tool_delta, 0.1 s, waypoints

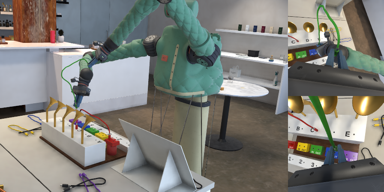R -387 562 1884, -19 85 -50, -89 6 44, 12. L -320 315 1951, -69 73 3, -24 -27 93, 12. Base. Camera 780, 2 25 97, 100 -6 0

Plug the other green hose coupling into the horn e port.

R499519501494504503488 L491484512506502506488 B500500500
